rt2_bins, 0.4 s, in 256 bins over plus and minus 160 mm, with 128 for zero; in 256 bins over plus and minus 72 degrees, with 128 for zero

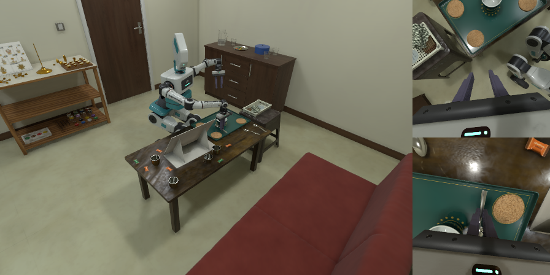R 580 -119 35, -1 0 -100, -33 -95 1, 9. L 335 329 218, 18 -18 -97, -71 -71 0, 45. Base. Camera 1249 -1794 1245, -36 72 -59, 89 46 2

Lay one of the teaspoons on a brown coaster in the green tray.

0 131 130 117 128 128 128 202 128 128 128 128 128 128 166 128 128 128
